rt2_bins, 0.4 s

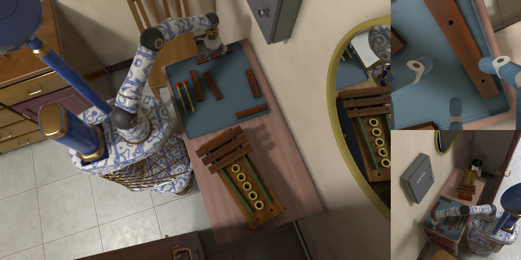R 555 308 73, 0 -1 -100, 83 56 0, 63, tips 0 -40 147, 34 19 147, -34 20 147. Base. Camera 340 -539 1400, -1 33 -94, 95 -30 -11

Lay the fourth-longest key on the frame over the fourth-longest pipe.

0 128 132 113 128 128 128 142 128 128 128 128 128 128 128 128 128 128 128 128
